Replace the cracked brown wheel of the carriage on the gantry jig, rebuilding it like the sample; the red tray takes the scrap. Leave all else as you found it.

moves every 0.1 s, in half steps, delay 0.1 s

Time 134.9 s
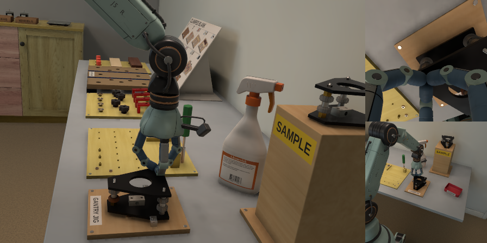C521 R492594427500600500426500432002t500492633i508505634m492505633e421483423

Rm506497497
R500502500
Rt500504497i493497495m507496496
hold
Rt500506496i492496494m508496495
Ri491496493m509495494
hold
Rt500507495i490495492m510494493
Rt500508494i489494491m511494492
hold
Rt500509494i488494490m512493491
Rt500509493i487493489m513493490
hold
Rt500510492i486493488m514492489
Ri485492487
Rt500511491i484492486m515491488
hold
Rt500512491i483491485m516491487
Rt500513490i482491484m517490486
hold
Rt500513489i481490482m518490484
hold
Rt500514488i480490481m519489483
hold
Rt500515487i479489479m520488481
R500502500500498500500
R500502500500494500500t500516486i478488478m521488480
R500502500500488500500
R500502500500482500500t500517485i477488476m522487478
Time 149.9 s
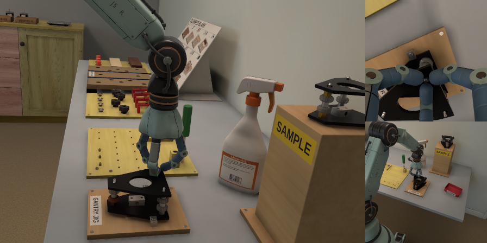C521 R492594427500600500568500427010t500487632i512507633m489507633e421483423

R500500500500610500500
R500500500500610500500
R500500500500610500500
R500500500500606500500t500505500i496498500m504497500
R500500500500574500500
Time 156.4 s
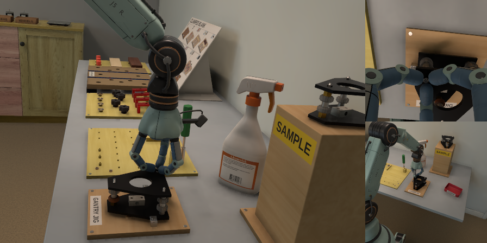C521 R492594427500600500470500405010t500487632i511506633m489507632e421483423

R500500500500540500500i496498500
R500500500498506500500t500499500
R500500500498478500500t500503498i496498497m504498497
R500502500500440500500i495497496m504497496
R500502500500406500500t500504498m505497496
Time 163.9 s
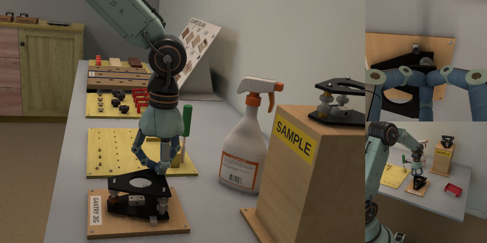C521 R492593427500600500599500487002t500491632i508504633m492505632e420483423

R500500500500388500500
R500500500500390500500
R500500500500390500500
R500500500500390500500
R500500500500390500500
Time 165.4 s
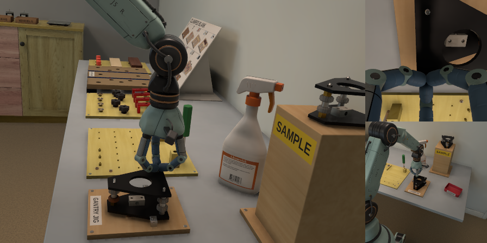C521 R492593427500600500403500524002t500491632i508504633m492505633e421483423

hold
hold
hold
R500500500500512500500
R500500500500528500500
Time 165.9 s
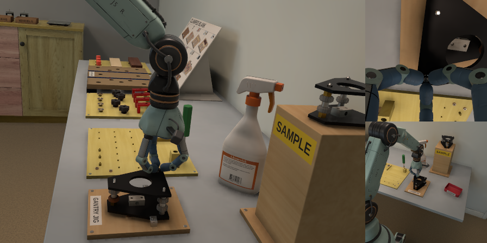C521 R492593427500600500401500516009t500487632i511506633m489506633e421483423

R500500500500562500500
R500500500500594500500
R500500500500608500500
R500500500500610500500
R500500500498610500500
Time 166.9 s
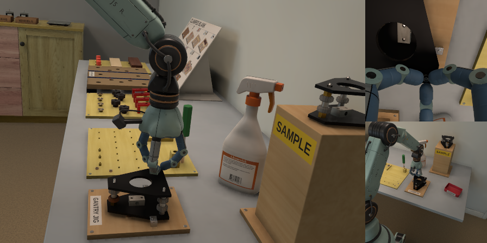C521 R492593427500600500529500596009t500487632i511506633m489506633e420483423

R500500500500610500500
R500500500500612500500
R500500500500612500500
R500500500500610500500
R500500500500610500500
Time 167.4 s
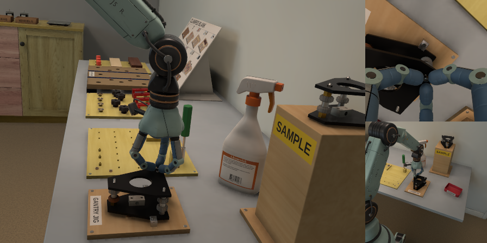C521 R492593427500600500597500522009t500487632i511506633m489506633e420483423

R500500500500610500500
R500500500500610500500
R500500500500612500500
R500500500500610500500
R500500500500610500500
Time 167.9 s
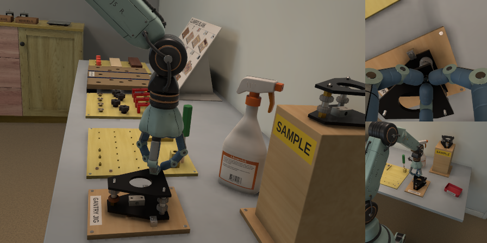C521 R492593427500600500568500426009t500487632i511506633m489506633e420483423

R500500500500610500500
R500500500500610500500
R500500500500610500500
R500500500498604500500t500505500i496498500m504497500
R500500500498576500500
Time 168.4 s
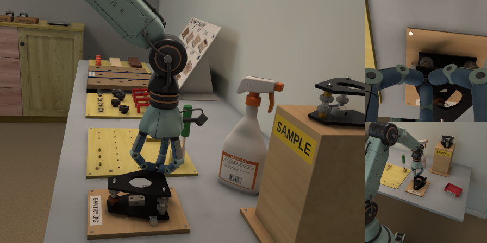C521 R492593427500600500470500404009t500487632i511506633m489506633e420483423

R500500500500540500500t500505500i495498500m504497500
R500500500500506500500t500505500i495497500m502499500
R500502500500478500500t500501499i498499498m503499498
R500502500500438500500t500503497i495497496m506497496
R500502500500404500500m506497495
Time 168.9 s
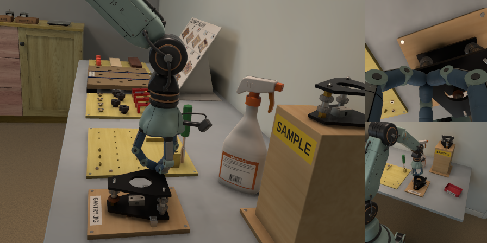C521 R492593427500600500444500417002t500492634i508505634m492505634e420483423

R500502500500392500500t500504497i495497496
R500502500500390500500t500504497i494497495m506496495
R500502500500388500500
R500502500500388500500t500505496i493496494m508496494
R500500500500390500500
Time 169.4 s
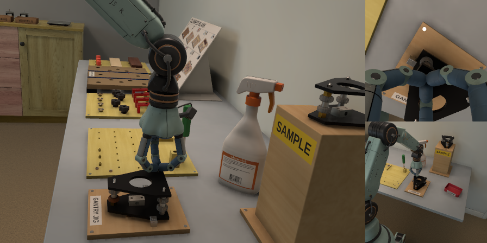C521 R492593427500600500538500407002t500491633i508504633m492505633e420483423

R500500500500390500500t500506495i491495493m509495493
R500500500500388502500
R500500500500390502500t500507495i490495492m510494492
R502500500500390500500t500508494i489494491m511493491
R500500500500390500500
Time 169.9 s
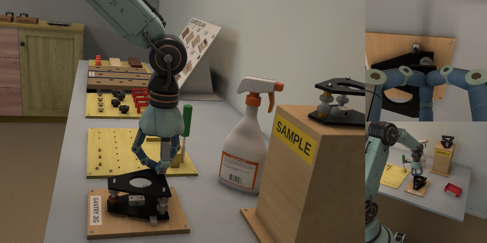C521 R492593427500600500599500487002t500491632i508504633m492505633e420483423

R500500500500390500500
R500500500500388500500
R500500500500388500500
R500500500500390500500
R500500500500392502500
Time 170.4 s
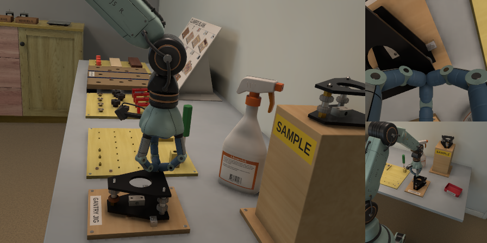C521 R492593427500600500561500580002t500491632i508504633m492505633e420483423

R500500500500390502500
R500500500500390500500
R500500500500390500500
R500500500500390500500
R500500500500390500500
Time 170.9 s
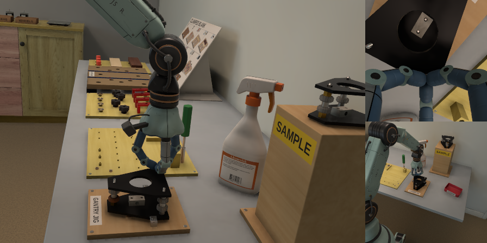C521 R492593427500600500462500592002t500491632i508504633m492505633e420483423

R500500500500390500500
R500500500500394500500t500506496i492496494m508495494
R500500500500424500500t500502499i497498498m503498498
R500500500500458500500t500499500i501501500m499501500
R500500500502482500500t500496500i503502500m497502500
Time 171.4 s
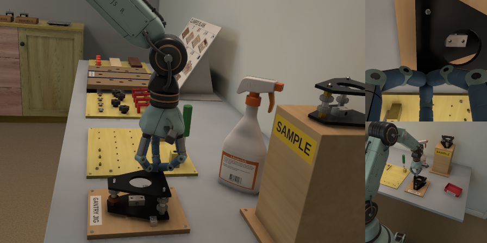C521 R492593427500600499403500524002t500491633i508504633m492505633e420483423

Rt500494500i505503500m495503500
R500500500500500500500
hold
hold
hold
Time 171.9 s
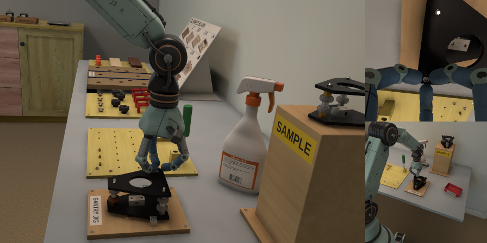C521 R492593427500600500401500516013t500485633i513507633m487507633e420483423

R500504500
R500506500500502500500t500505500i495498500m505497500
hold
R500502500t500505500i495497500
Rt500505500i495497500m505497500
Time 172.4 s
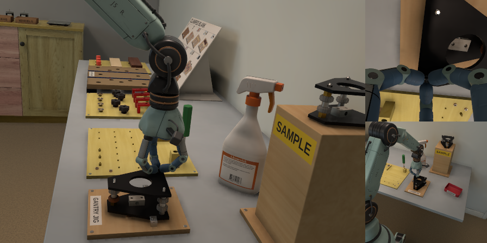C521 R492594427500600500401500517006t500489633i509506633m491505633e421483423

Rt500500499i499499499m501499499
Rt500502498i496498497m504498497
Rt500504497i494496494m507496494
Rt500505497i493496494m507496494
Rt500503498i495497496m505497496
Rt500502498i496498497m504498497
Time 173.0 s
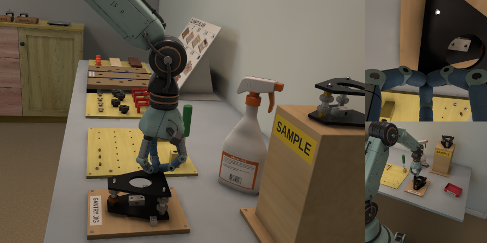C521 R492594427500600500401500517002t500491632i508505632m492504632e421483423

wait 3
R500500500
R500498500
hold
R500496500
hold
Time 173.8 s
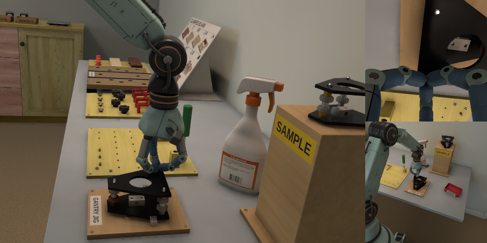C521 R492594427500600500401500517002t500491632i508505632m492504632e421483423

R500496500
hold
hold
hold
R500494500
R500488500
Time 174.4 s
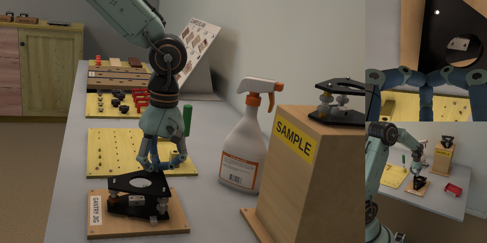C521 R492593427500600500401500517002t500491632i508505632m492504632e420483423

R492482508500506500500
R485482519500512500500
R475494529500520500500
R468510537500524500500
R466516539500526500500
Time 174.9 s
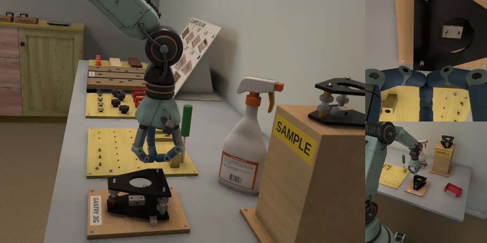C521 R489590431500600500403500526002t500491632i508505632m492504632e417480424

R466518541500526500500
R466518541500526500500
R466516539500526500500
R464516542500526500500
R464518542500526502500
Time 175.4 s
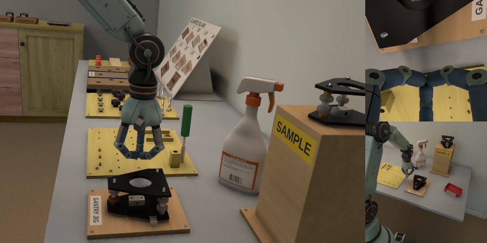C521 R480594442500600500413501549002t500491632i508505632m492504632e413478428

R466518539500526502500
R466518539500526500500
R466518541502526500500
R466516541502526500500
R466516539500526500500
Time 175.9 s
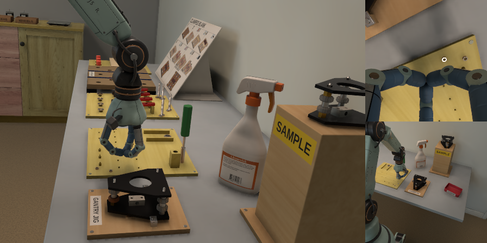C521 R470599453500600500428500569002t500491632i508505632m492504632e411477433

R466518539500526500500
R468522537500524500500
R471526533500522500500
R483530521500514500500
R492534508502506502500
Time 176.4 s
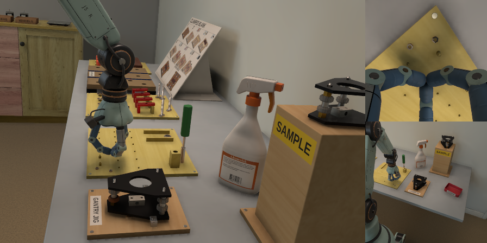C521 R461605464500600499446501584002t500491632i508505632m492504632e410478437

R498528502t500502499m503497497
R500518500500500500500
hold
hold
hold
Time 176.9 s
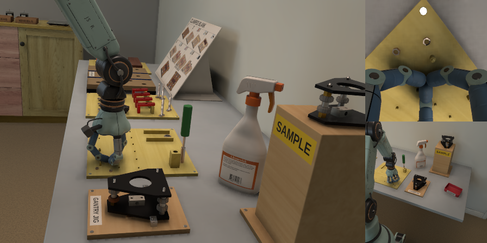C521 R460611465500600500448500585002t500491632i508505632m492504632e413481439

Rt500501500i498499499m502499499
Rt500500499i499500500m501500500
Rt500498500i502501500m498501500
Rt500495500i504502500m496502500
Ri504502500m496502500
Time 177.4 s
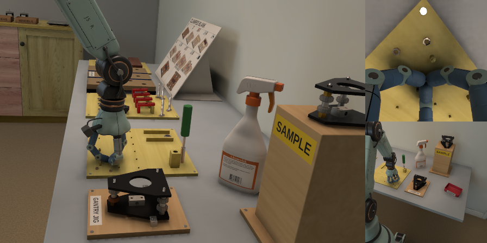C521 R460611465500600500448500585004t500490632i508505632m491504632e413481439

Ri504502500m496502500
Rm498502500
hold
R500494500
R500482500
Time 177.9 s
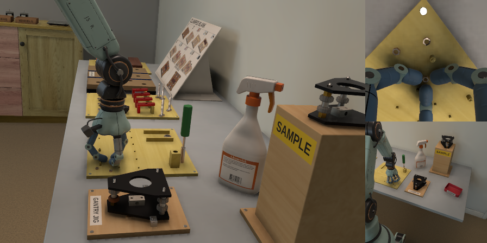C521 R460611465500600500448500585013t500486632i513507632m487507632e413481439

R506472510500494500500t500499501
R519468525500484500500
R536474547500474500500
R551486564500462500500
R561494577500454500500t500505500i496498500m504498500
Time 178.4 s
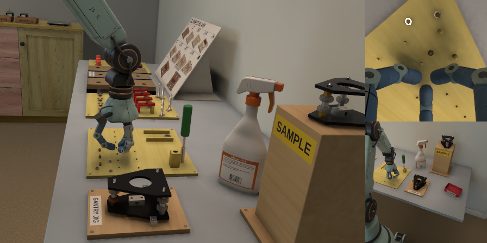C521 R465604472500600500436500577014t500485633i513507632m487507632e411480440

R564496581502452500500
R563498579502452500500t500505500m504498500
R563498579500454500500t500505500i496498500m504497500
R561496579500454500500t500505500i496498500m504497500
R561496579502452498500t500505500i496498500m504497500
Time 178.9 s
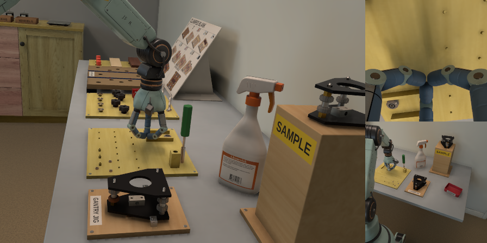C521 R482603494499600499409500541002t500492633i508505632m492505633e421494451

R559496576502456498500i496497500m504498500
R553498568502462498500t500503498i497498498m503498498
R542498552502470498500t500504497i496497497m505497497
R528498535502478500500m505497496
R517498519502488500500
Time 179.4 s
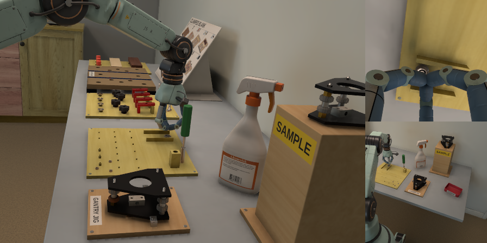C521 R496602512500600499400500506000t500493634i507504633m493504634e429513461

hold
R502500502
R500500500500500498500
hold
hold
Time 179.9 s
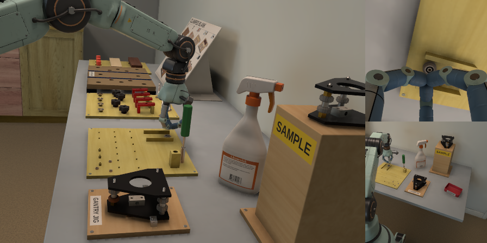C521 R497602513500600500400500502000t500493634i507504633m493504634e431517463

R496510500
R494520500
R494528500
R494530500500498500500
R496522500
